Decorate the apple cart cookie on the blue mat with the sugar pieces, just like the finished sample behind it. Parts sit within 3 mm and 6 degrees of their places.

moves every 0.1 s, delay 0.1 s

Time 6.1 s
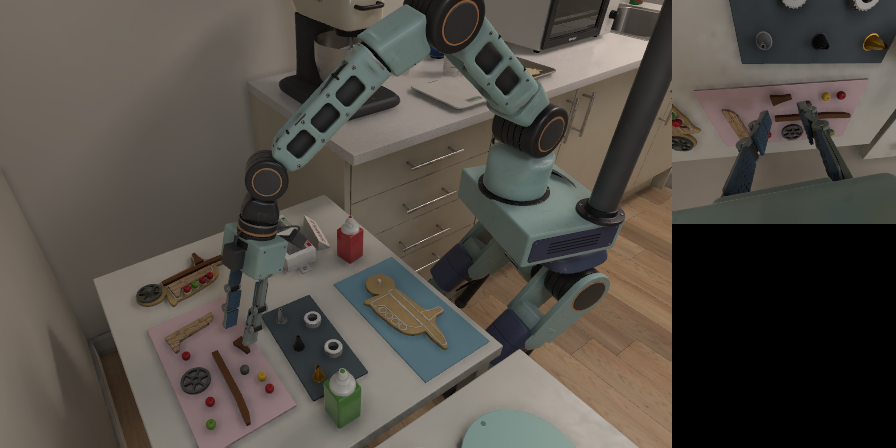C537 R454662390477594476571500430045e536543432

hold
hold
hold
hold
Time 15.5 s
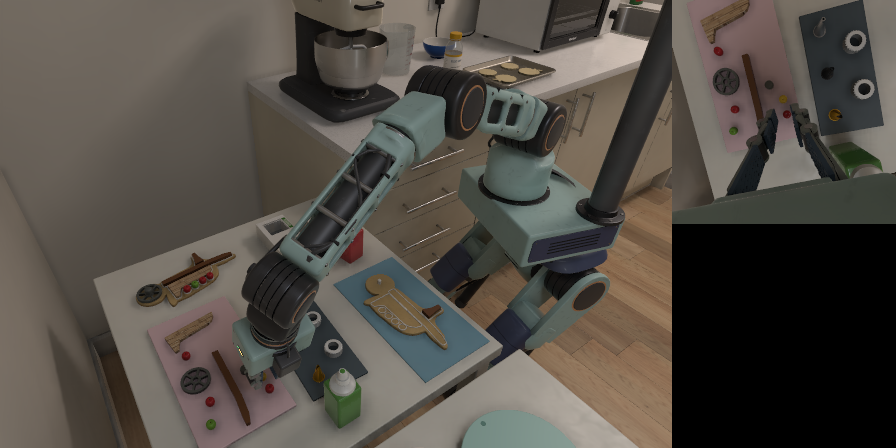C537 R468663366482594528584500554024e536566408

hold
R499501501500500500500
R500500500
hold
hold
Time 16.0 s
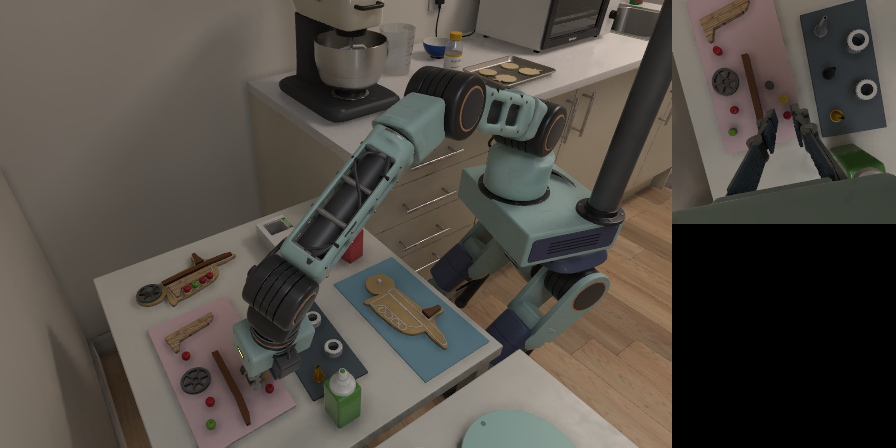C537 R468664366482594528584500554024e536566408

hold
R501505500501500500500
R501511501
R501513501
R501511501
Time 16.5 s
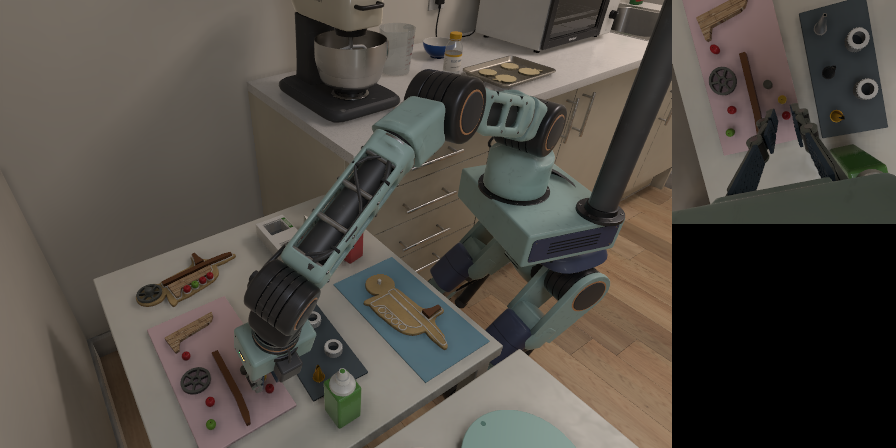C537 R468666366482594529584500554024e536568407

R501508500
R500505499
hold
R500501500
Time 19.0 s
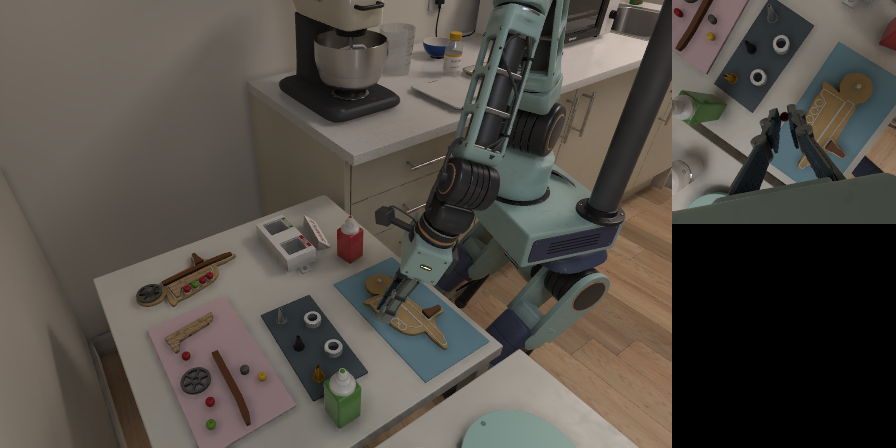C537 R521656395465594504513501599014e572520438

R511516507
R503511502
hold
hold
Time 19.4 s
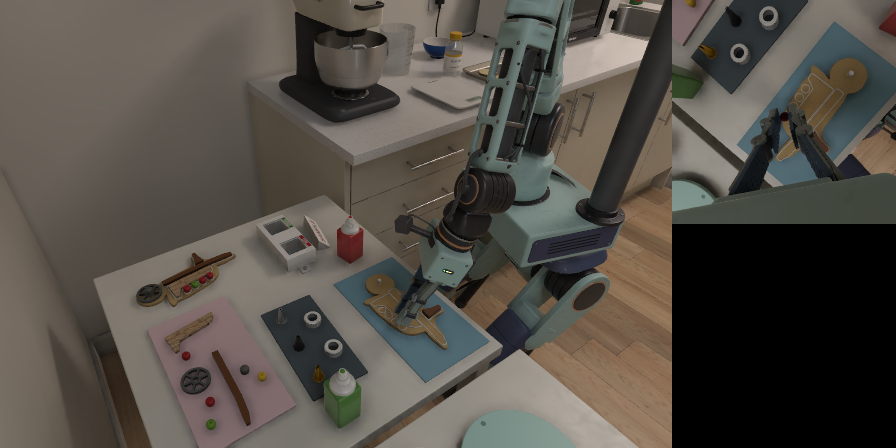C537 R528663399466594502507500600014e573520436

hold
R500505501
R500509502501499500500
R499511502
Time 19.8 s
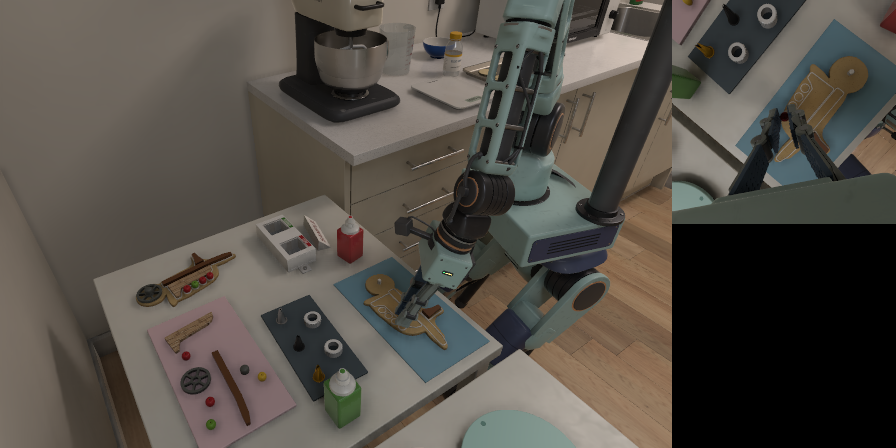C537 R528664399466594502507500600014e573521435

R500509501
R500507501
R500504500
R500502500
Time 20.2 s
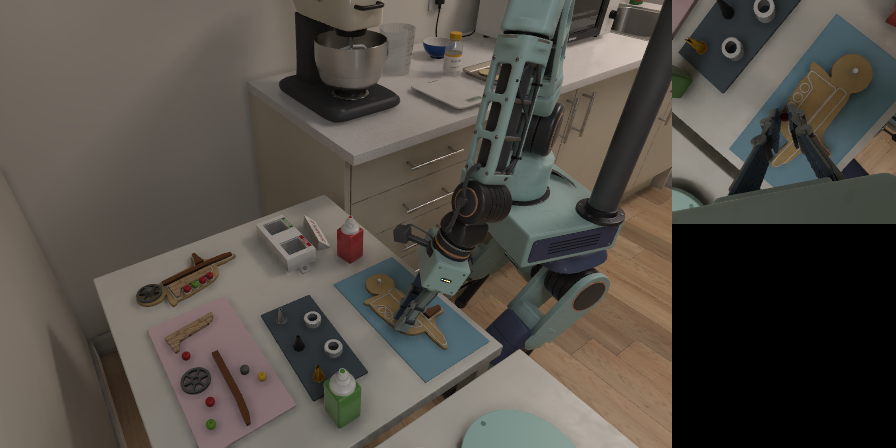C537 R528668399466594503507499600014e571523431

hold
hold
R500501500500501500510
R500501500500501500505
R500500500500500500500
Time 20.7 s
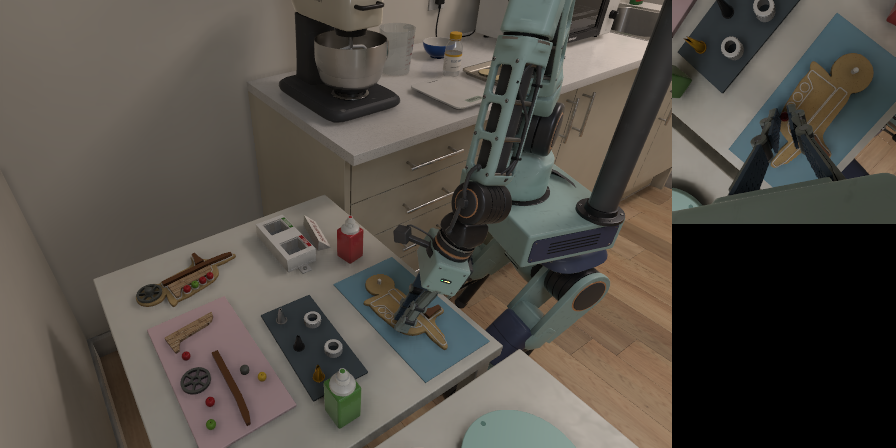C537 R528668399466594503507499600015e571523431

hold
R500495500
R499486500
R491478496
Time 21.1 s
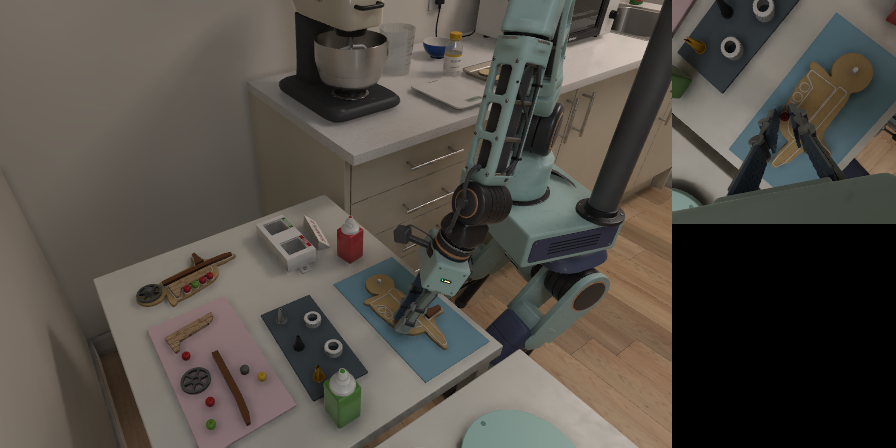C537 R528668399466594503507499600019e571523431

R477473489
R461476481500499500504
R450483475500498500500
R444490473500497500500
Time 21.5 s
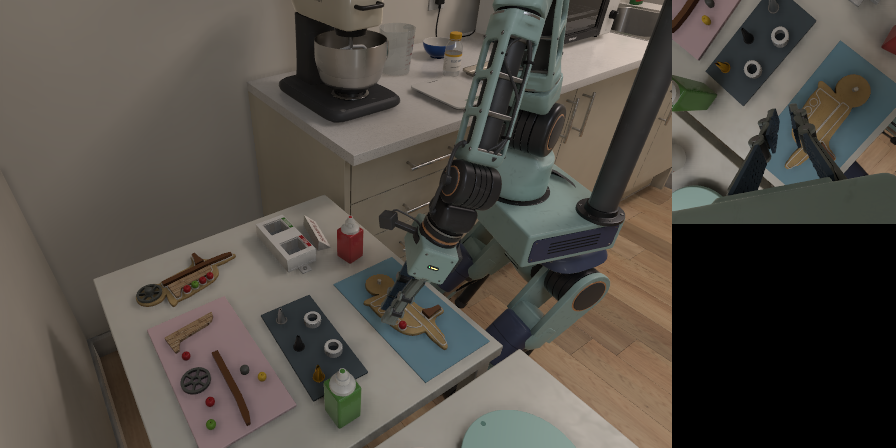C537 R519657395466594503506500600022e570520438

R442494472500497501500
R442497472500497501500
R442499471500496501500
R442501472499497502500
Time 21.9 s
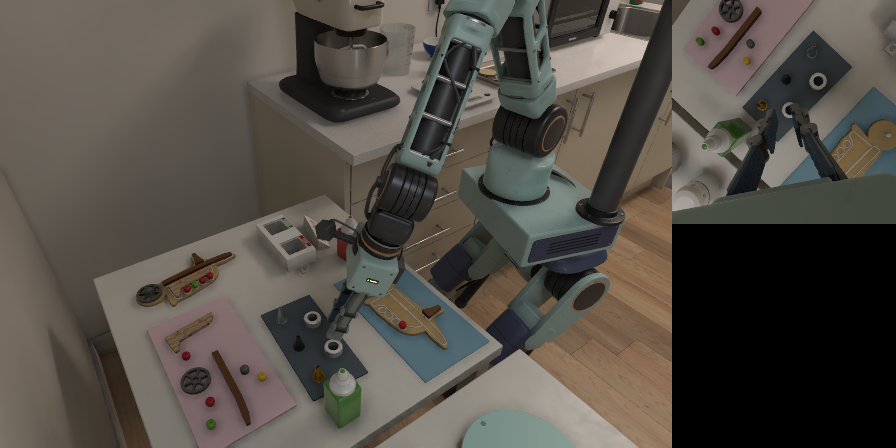C537 R494654383466594502502499600023e555528434

R442503471499497502500
R442505471499497501500
R441507471499497501500
R444510473499497502500
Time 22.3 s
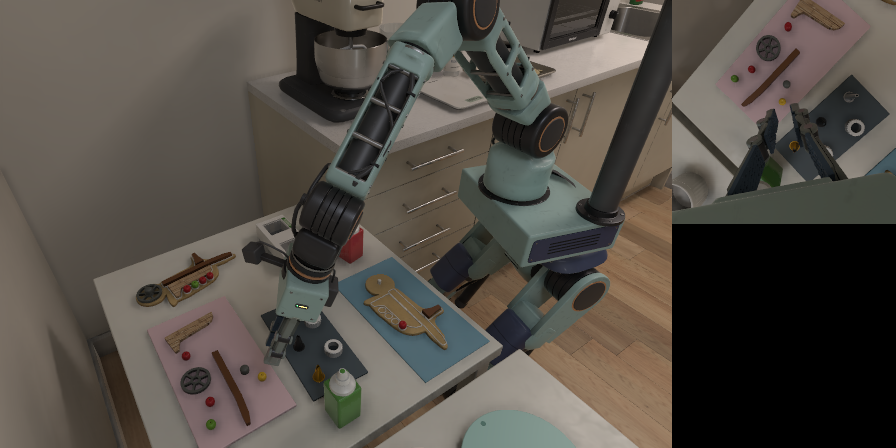C537 R468655372466594500498499600023e539542429

R451514475
R463517480
R480518488500499502500
R492512495
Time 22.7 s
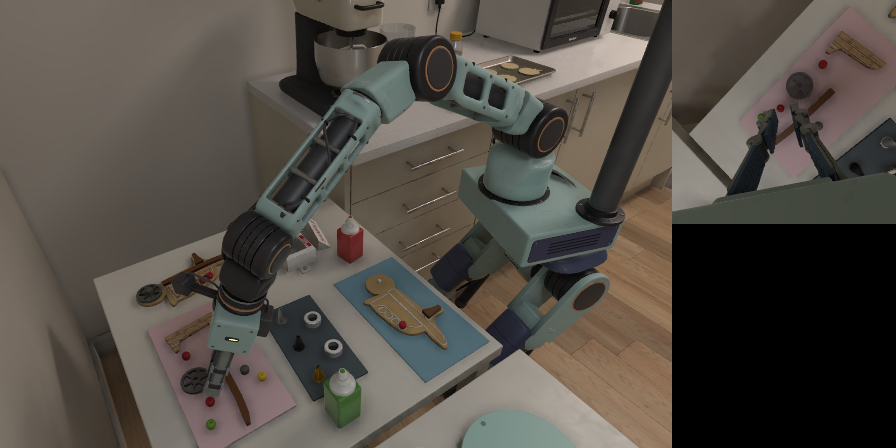C537 R447661362466594499496500600023e527562423

R498505498
hold
hold
hold
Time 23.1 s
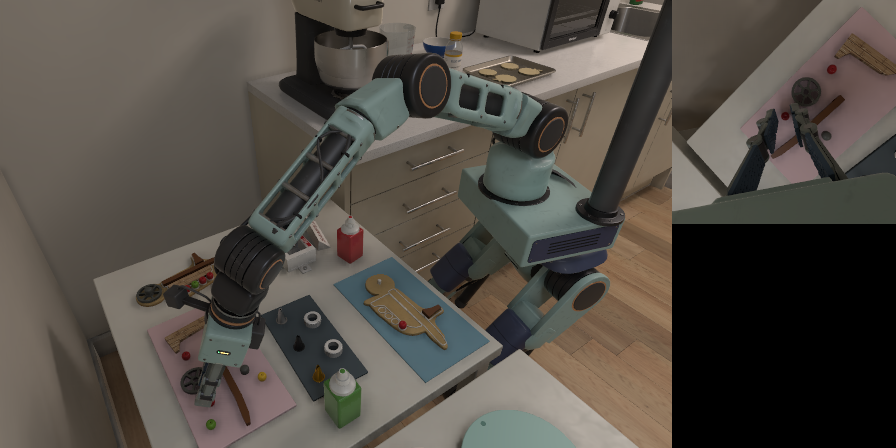C537 R445664361465594499495499600023e526565421

hold
R500505499
R500510499499500500500
R500512499
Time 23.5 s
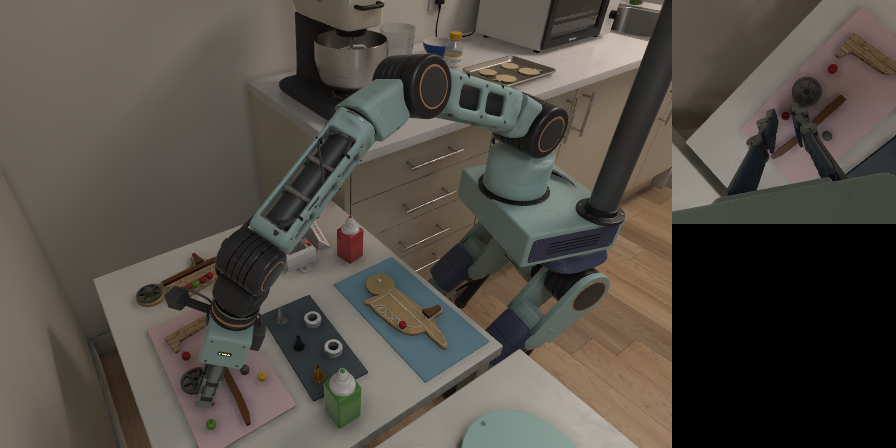C537 R445666361464593499495500600023e526565421

R500509500
R501506500
R500504500
R500502500
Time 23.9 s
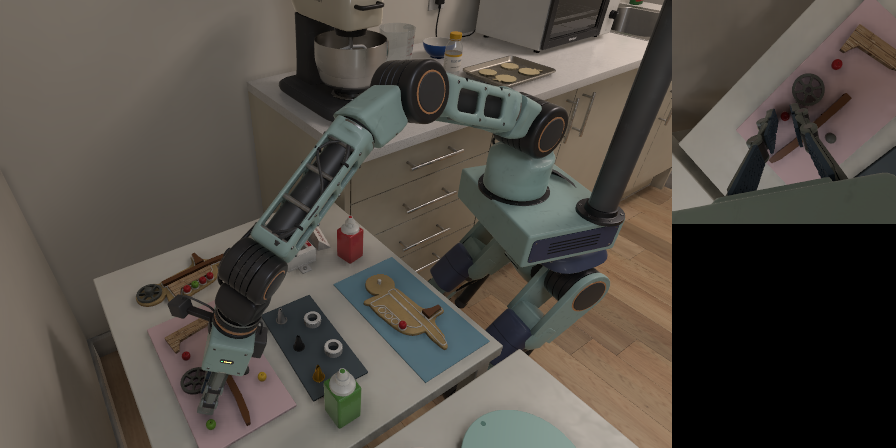C537 R445669361464593498495500600023e525567421

hold
R500500500500500500486
hold
hold
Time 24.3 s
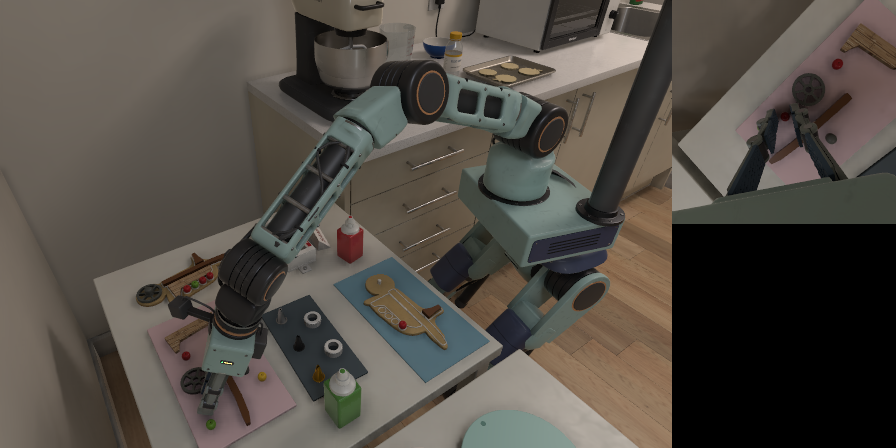C537 R445670361464593498495500600020e525567421

hold
hold
hold
R501491500
R503481502
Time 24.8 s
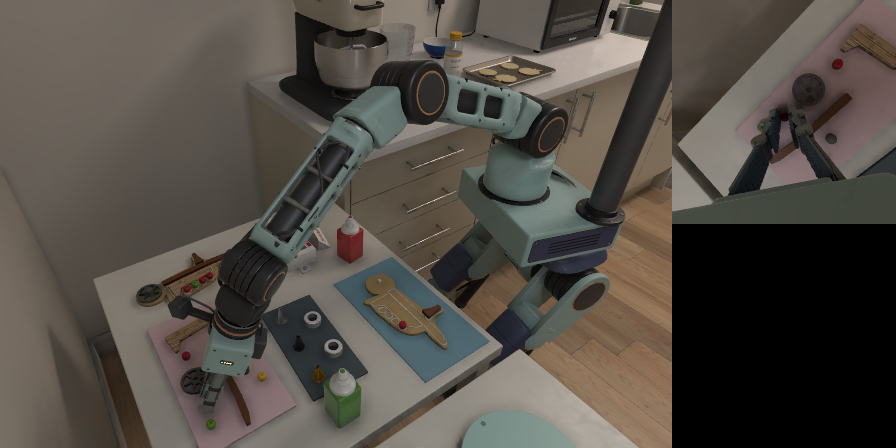C537 R445669361464593498495500600014e525567421

R516472509500502500500
R531470517500504499500
R544474524501509500500e531452509
R552483529501513499500e537455506
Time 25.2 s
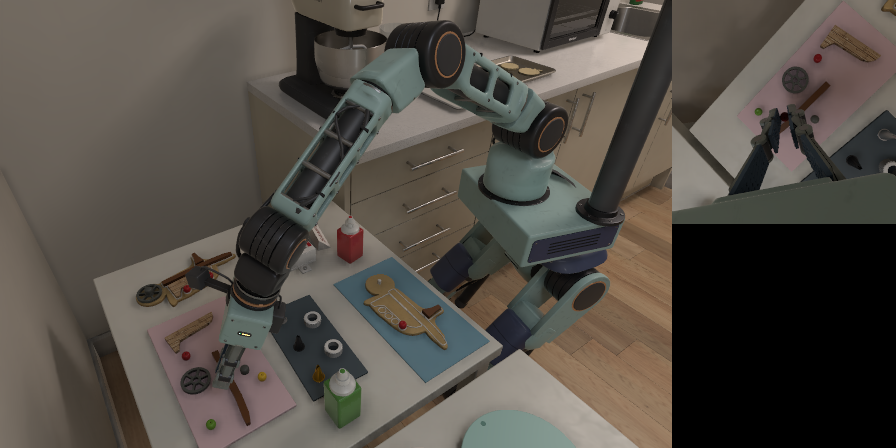C537 R454657366464593499499501600014e530555424

R555489530501516499500e538461506
R557492532501517499500
R558495532501517499500
R557498531501516499500
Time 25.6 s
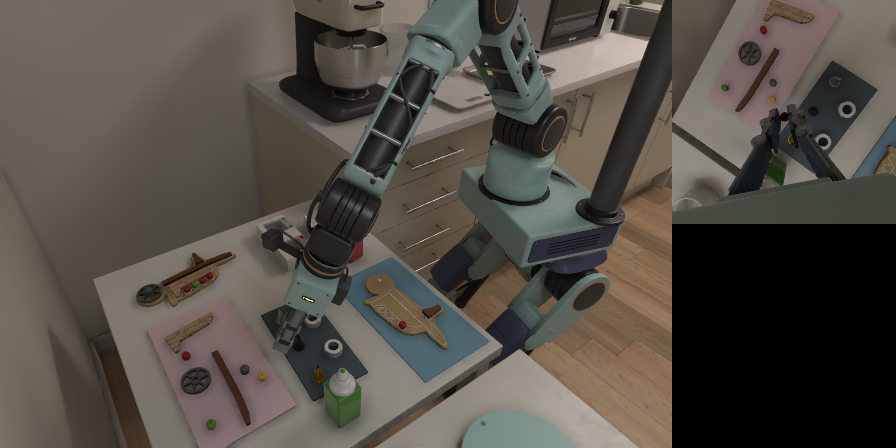C537 R479653378464593507522501598014e547536427

R557500532501517499500
R558502532501517499500
R556505531501516499500
R555509530501515499500
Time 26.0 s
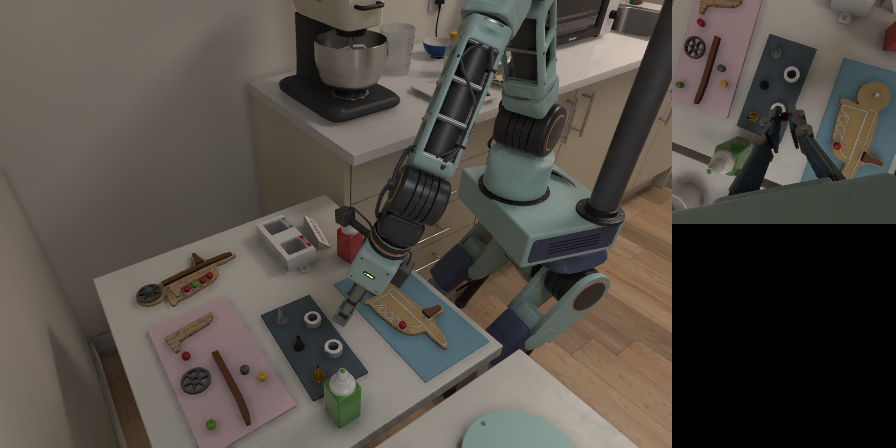C537 R504653391467593515545501590014e562526431

R551516528501513499500
R542521523501509499500
R526522514
R511518506
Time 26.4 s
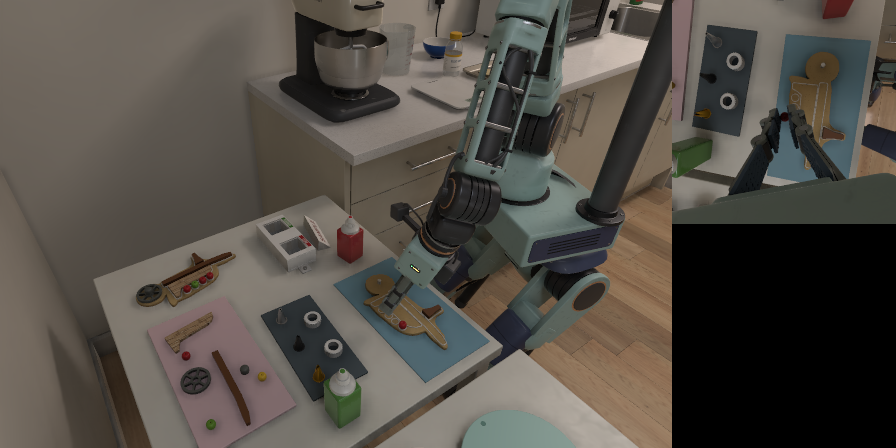C537 R524660402470593521558500581014e570523432

R503511502
hold
R500500500
hold
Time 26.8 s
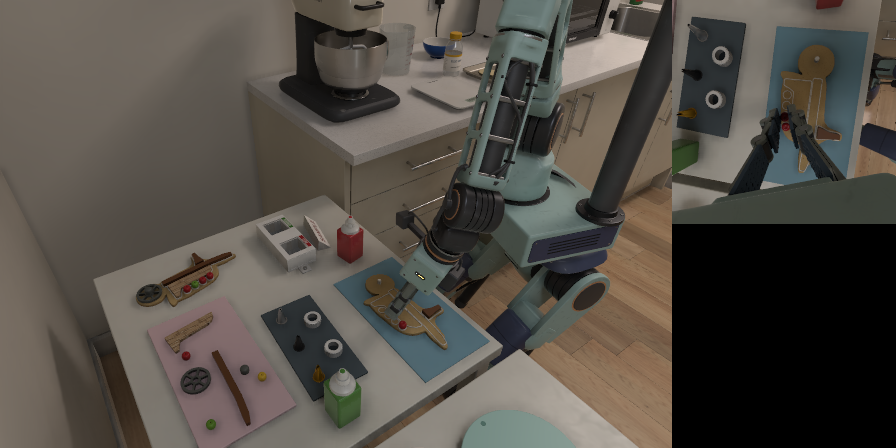C537 R525663403471593521558500581014e569524430

R500501500
R500504500
R500508500500501500500
R500509500
R500508499
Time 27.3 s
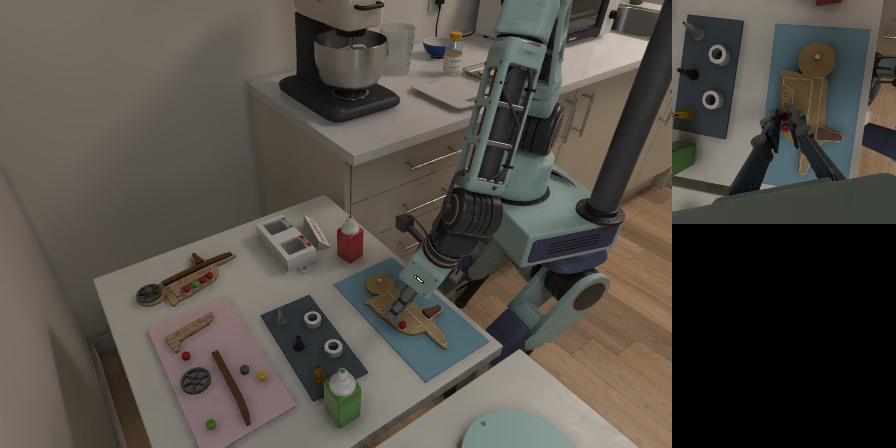C537 R525666403471593522559500581014e569525428

R500507500
R500505500
hold
hold
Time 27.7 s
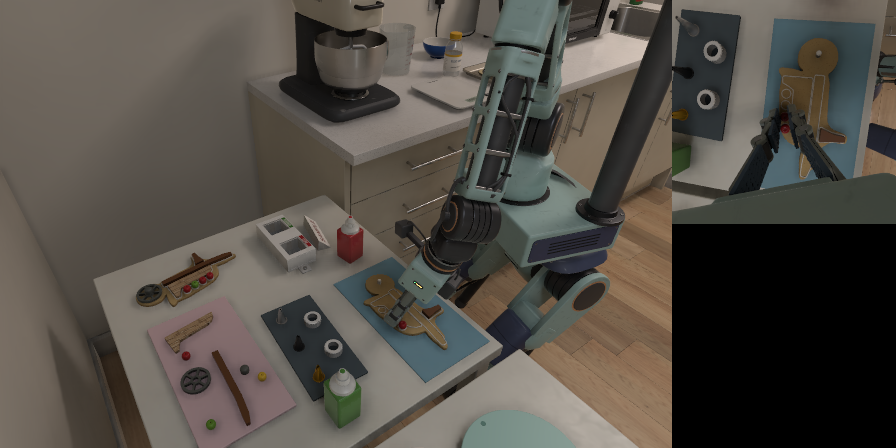C537 R525668403471593521559500581014e568527426

R500500500500500500510
R500500500500500500505
hold
hold
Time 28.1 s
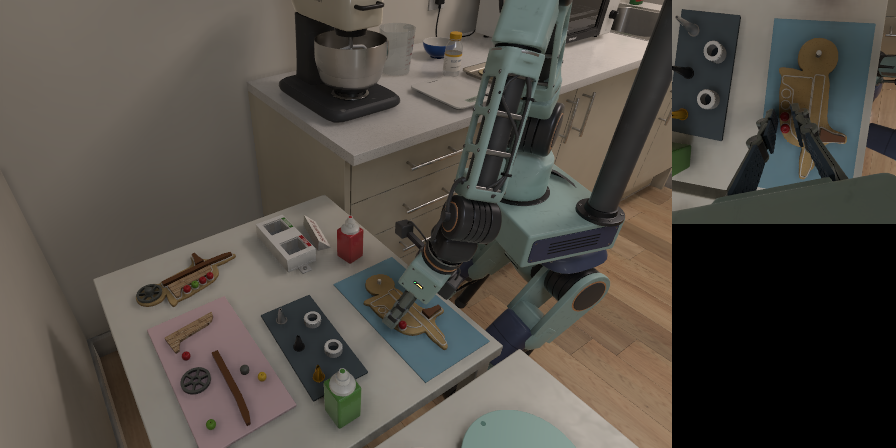C537 R525668403471593521559500581021e568527426

R499499500
R499491500
R497481498500499500500
R486474489500497500500
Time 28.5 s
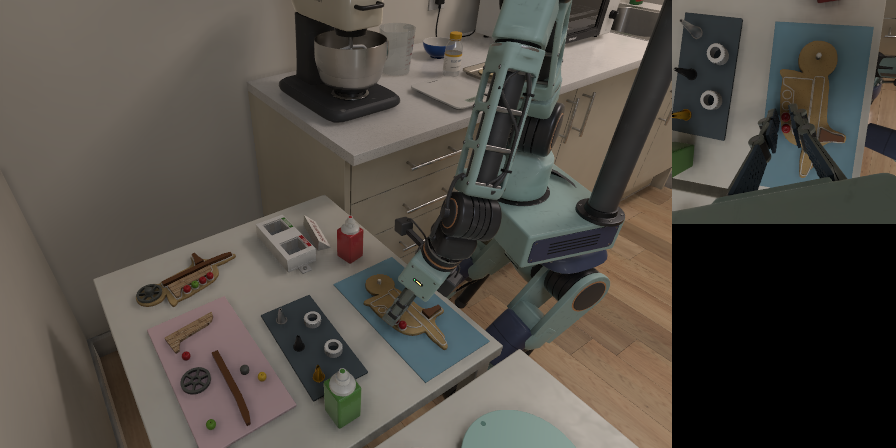C537 R525666403471593521559500581019e568526427

R471474479500494500504
R458479470500488500500
R451486466501482500500
R448493464500479500500
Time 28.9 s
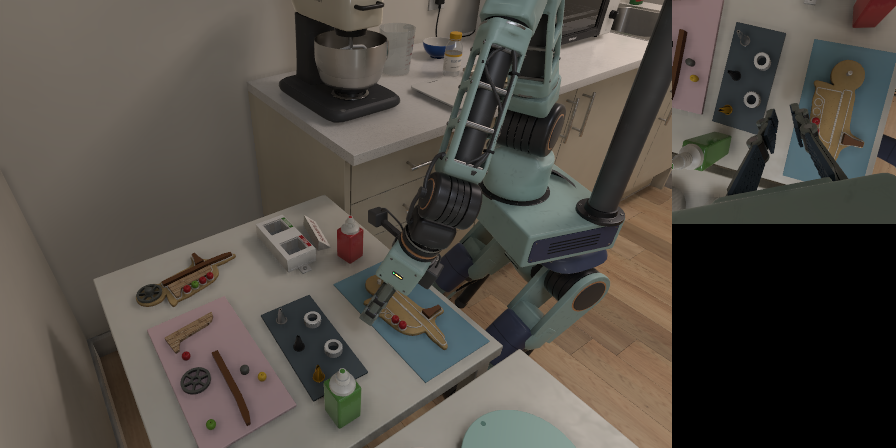C537 R511655393469593517547500588023e566524431

R446496463500478501500
R446498463500477501500
R446500462499477501500
R447502463499477501500
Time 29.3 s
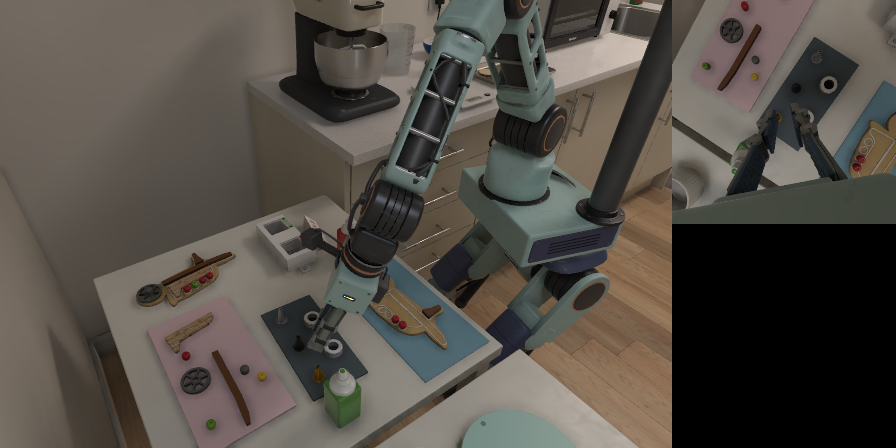C537 R487654377465593507516499599023e553532428

R446504462499477502500
R447507463499478502500
R447509463499479501500
R450512465499483501500
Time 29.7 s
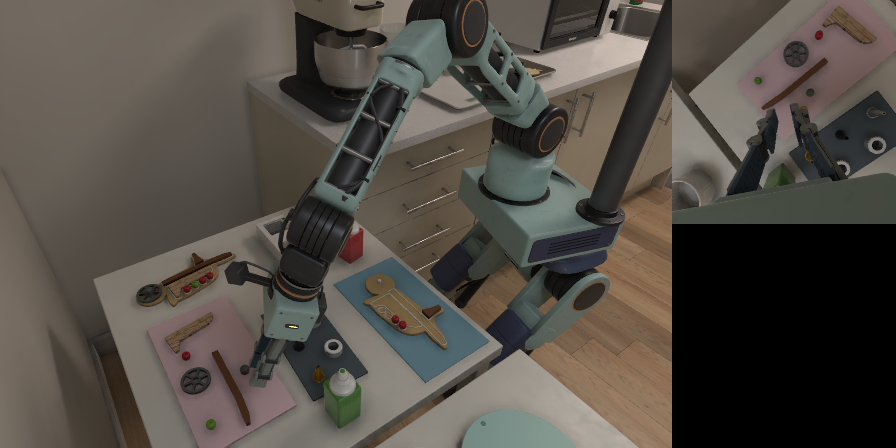C537 R464656362464593495483499599023e537545427

R457516469498489501500
R473517479498494501500
R487516490
R496509496499499502500
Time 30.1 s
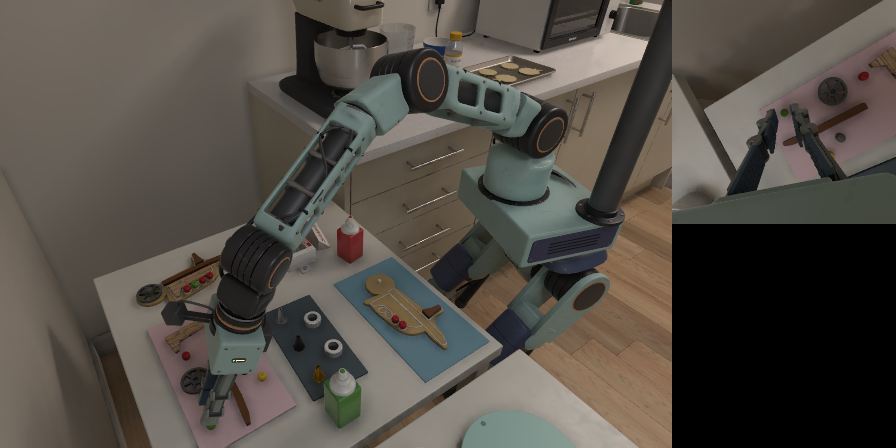C537 R448663352466593489470500595023e525564423

hold
hold
hold
hold
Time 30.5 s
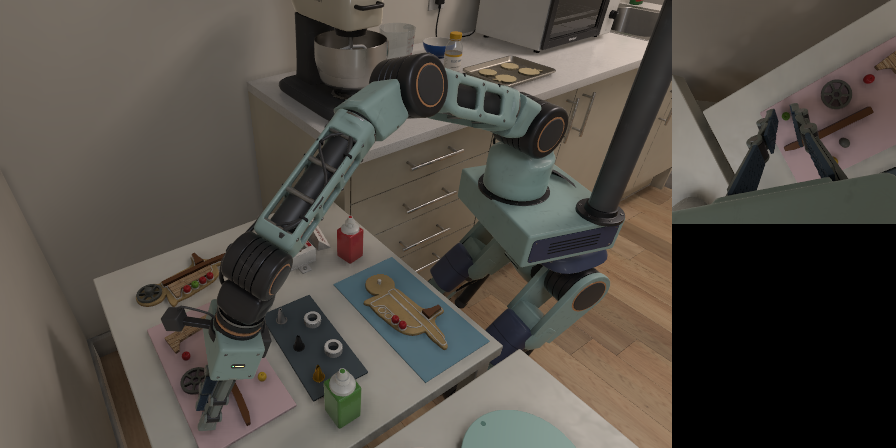C537 R447664351465593488469500595023e525566422

hold
hold
R501500500
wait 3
R500505499
R499510499
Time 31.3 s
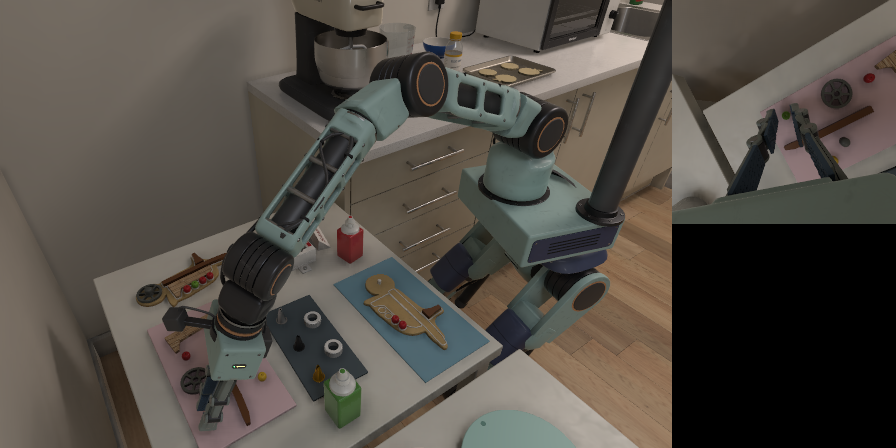C537 R448664351464593488469500595023e525566422

R499512500
R500510500
R501507500
R500505500
